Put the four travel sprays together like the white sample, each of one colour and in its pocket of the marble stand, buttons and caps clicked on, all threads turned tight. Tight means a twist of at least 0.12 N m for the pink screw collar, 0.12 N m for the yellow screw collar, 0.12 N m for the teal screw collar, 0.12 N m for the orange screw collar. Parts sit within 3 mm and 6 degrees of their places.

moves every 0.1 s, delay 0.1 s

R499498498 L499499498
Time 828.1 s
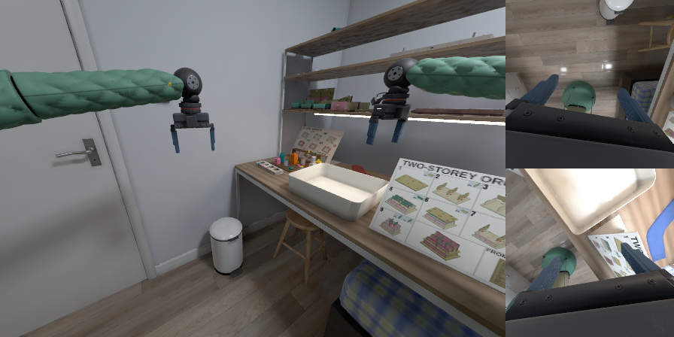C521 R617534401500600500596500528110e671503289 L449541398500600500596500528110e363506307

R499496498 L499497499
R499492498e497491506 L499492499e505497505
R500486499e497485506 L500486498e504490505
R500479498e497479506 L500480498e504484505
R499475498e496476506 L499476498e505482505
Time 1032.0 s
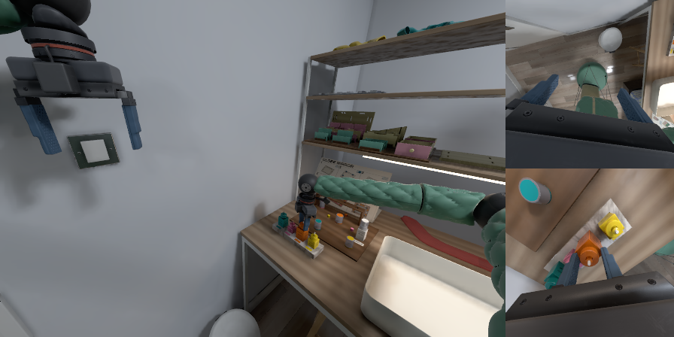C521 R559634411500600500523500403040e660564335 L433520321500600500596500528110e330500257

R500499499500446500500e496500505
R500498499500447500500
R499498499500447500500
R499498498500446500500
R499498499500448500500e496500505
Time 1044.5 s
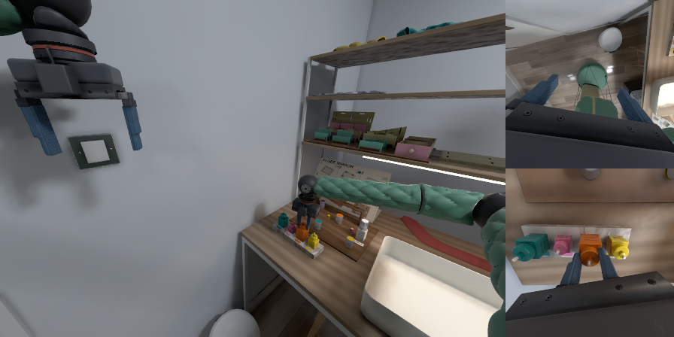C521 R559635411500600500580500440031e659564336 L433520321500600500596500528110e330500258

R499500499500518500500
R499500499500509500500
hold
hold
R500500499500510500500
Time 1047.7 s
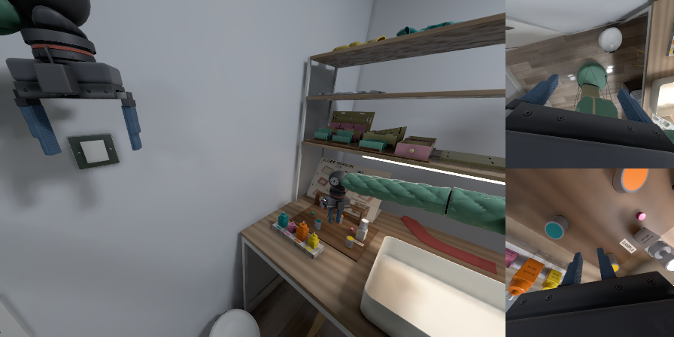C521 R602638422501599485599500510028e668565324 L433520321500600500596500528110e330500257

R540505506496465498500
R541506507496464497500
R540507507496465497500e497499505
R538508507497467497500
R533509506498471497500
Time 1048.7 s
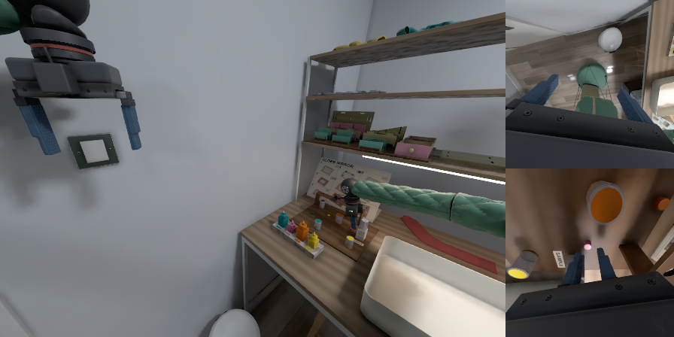C521 R631649428521597485557500582028e669567322 L433520321500600500596500528110e330500257

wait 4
R499497499
hold
hold
hold
R499504499
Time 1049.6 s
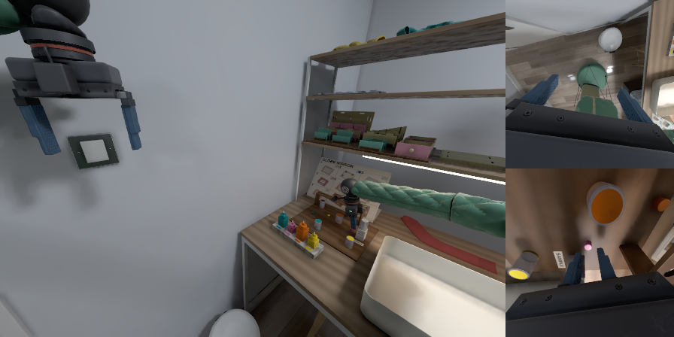C521 R631649428521597485557500582028e669567322 L433520321500600500596500528110e330500257

R498509499
R498511499
R499509499
R500505498
R500500498500500499500
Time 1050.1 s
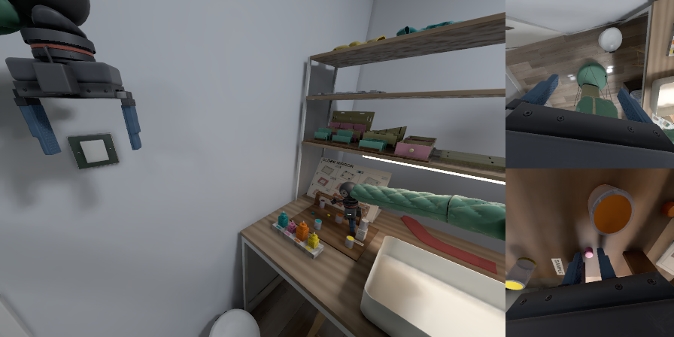C521 R631654428521597485557500582028e668568323 L433520321500600500596500528110e330500257

hold
R499498499500500500480
hold
hold
hold
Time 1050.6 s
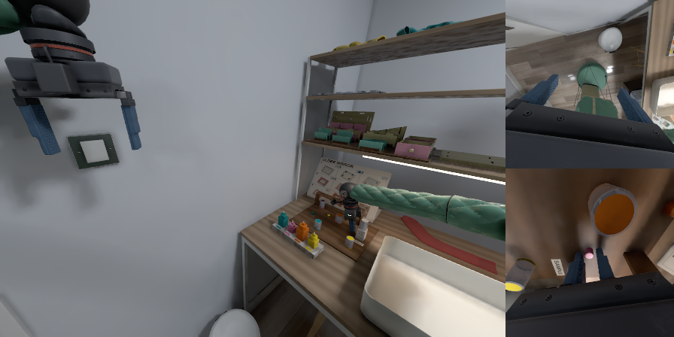C521 R631654428521597485557500582015e668568324 L433520321500600500596500528110e330500257

hold
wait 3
R494487499
R486477498
R467474497e490493515
R450478496
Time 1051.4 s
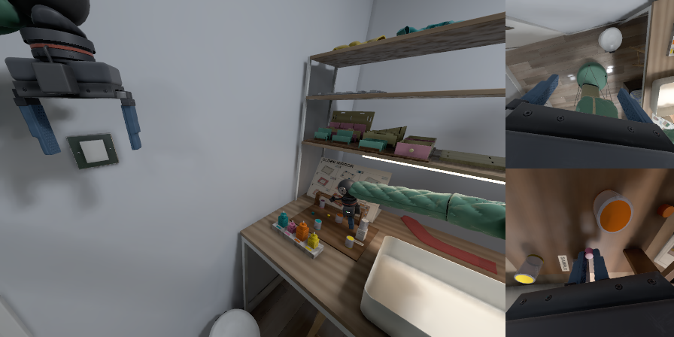C521 R627649428521597485557500582014e668567323 L433520321500600500596500528110e330500257

R440480497
R437483496500501500500
R438483496
R437483495e474496531
R438483495
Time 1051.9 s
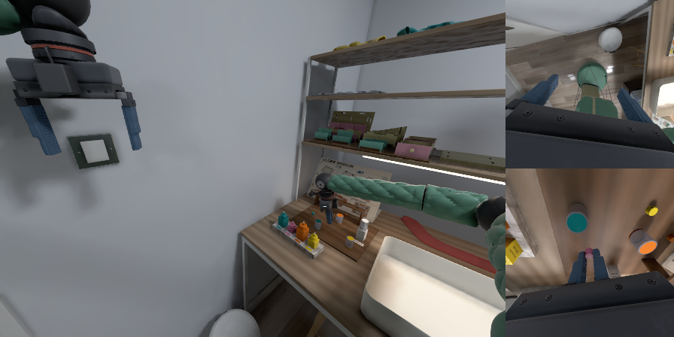C521 R595640426522596485558500582014e661565334 L433520321500600500596500528110e330500257

R438483496
R437484496500501500500
R438484496e466497532
R439485495e463497532
R444488495e464498529
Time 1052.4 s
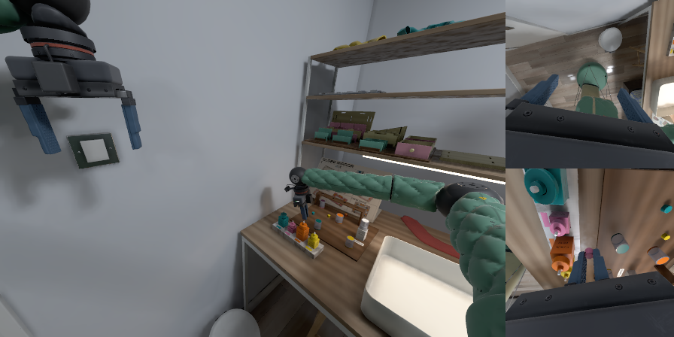C521 R563632424522596485559499581014e647563348 L433520321500600500596500528110e330500257

R461498496e472502522
R479505498e482504514
R492507499
R498503499500500501500
hold
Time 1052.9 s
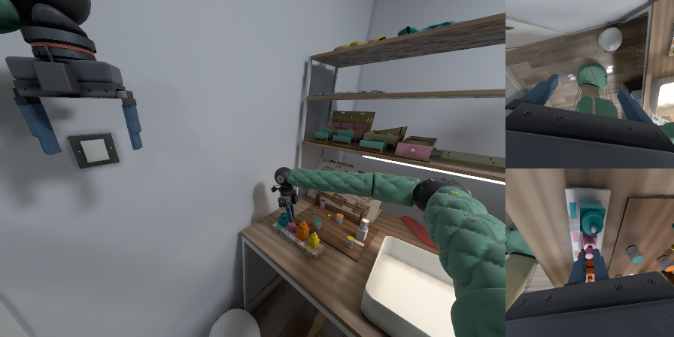C521 R548633423522596485559500581014e637563356 L434520321500600500596500528110e331500257

hold
hold
hold
hold
hold
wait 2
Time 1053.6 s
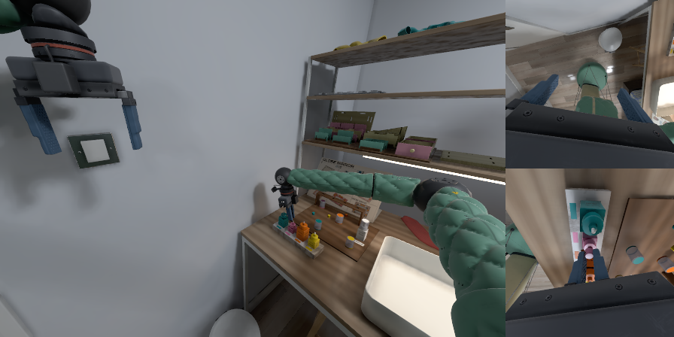C521 R548633423521597485559500581014e637563356 L433520321500600500596500528110e331500257

R505498495
R509499492
R508500493
R503501497
R500503499
R499505499
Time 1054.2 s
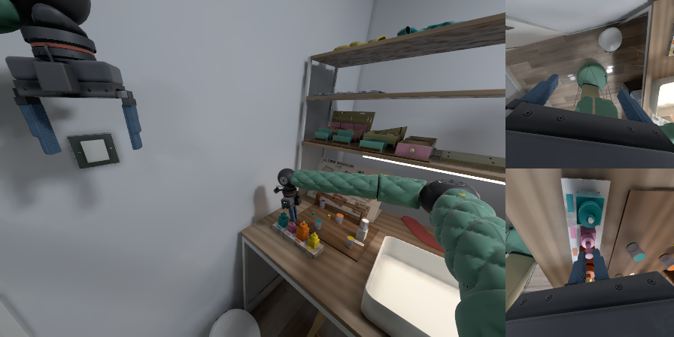C521 R551634421521597485559500581014e640564354 L433520321500600500596500528110e331500257

hold
hold
R500505498
R500510498
R501514498
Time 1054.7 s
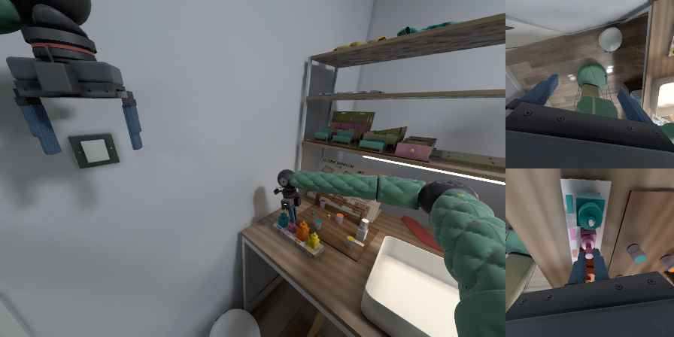C521 R551635422521597485559500581014e640564354 L433520321500600500596500528110e331500257

R501517498
hold
R501512498
R501510497499500500500
hold
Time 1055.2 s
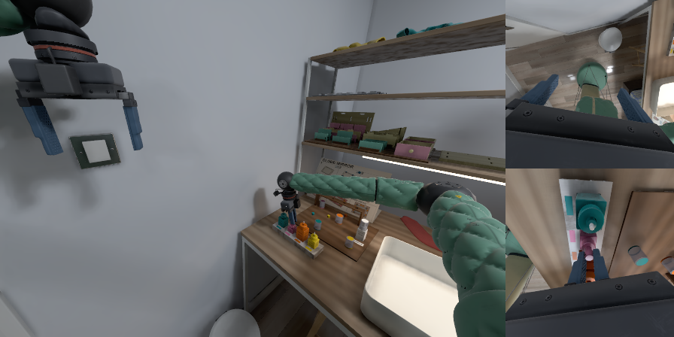C521 R551637422521597485559500581014e640565355 L433520322500600500596500528110e331500258

R501509498
R500502498
R499496498
R499494499
hold
hold
